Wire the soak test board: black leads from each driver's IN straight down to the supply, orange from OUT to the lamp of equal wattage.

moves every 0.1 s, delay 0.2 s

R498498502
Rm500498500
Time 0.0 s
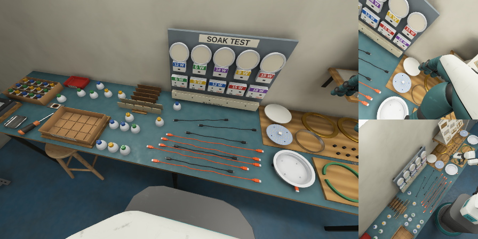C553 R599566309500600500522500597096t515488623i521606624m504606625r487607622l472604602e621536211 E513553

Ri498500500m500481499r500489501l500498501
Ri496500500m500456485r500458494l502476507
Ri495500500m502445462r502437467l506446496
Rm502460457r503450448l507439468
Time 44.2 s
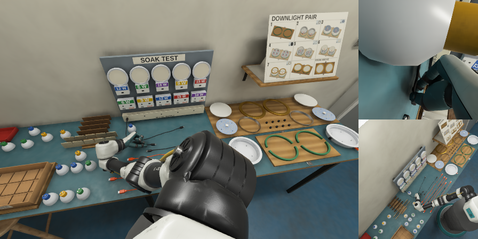C546 R448678372583556504495500600000t515540625i516554626m506544567r490540559l479539554e469620302 E431546

Rt500487500i499514499m500500506
Rt500490500i499514499m500500502
Rt500494500i499510499m500500502r500500502l500500502
Rm500500501r500500501
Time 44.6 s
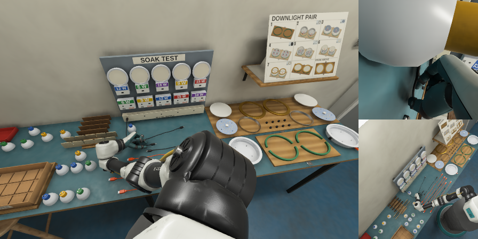C546 R448678372583556504495500600010t514529624i515564625m506543573r490540565l479539558e469620302 E431546

Rt501497500
Rt502503500l501500500
R500497499t502509499i501495500m500500497r500500497l501500498
R500494499t502510499i501493500l501500497
R501491499m500500497r500500497
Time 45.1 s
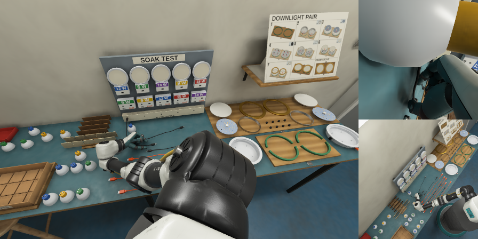C546 R448678372583556504495500600016t514526624i515571624m507543574r490540566l479539560e469620301 E431546

R501486499t501505499i501496500m500500497r500500497l501500497
R502481499t499492501i499502501m500500502r500500502l500500502
R505479499500501502500t499491501m500500502r500500502l500500502
R510479498500501503500i499502501m500500503r500501503
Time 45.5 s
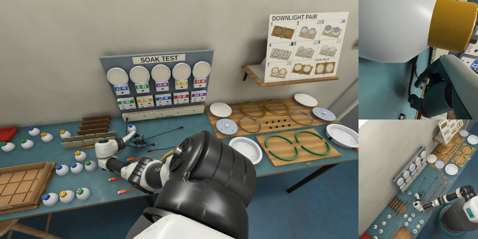C546 R448675372583556504495500600003t516535623i516564624m507543570r490540562l479539557e471621301 E431546

R516479499500502504500m500500502r500500502l500500501
R520479500500503504500l500500501
R518483500500503504500
R513490499500502503500
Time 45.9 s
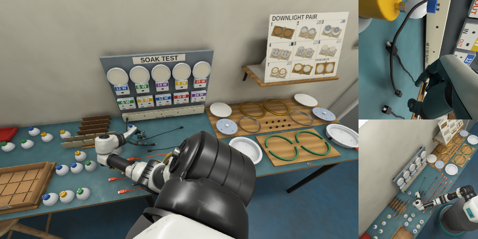C546 R452667372580559503497500600013t515527624i515567625m507543573r490540565l479539559e478625301 E431546

R507495499
hold
R500498499500500500500
hold
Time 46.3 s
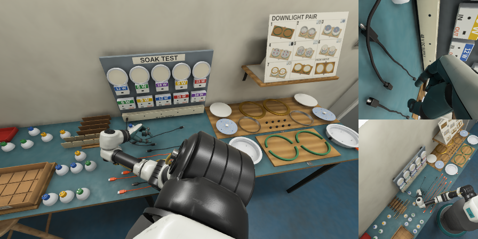C546 R457663372578563500499500600013t515527624i515567626m507543574r490540566l479539559e485627302 E431546

hold
R501504499500497500500i500499500
R501510498500494500500t501504500i501495499m499500499r500500499l500500499
R501517497500491500500t500502501i500498500m499500500r500501500l500500501
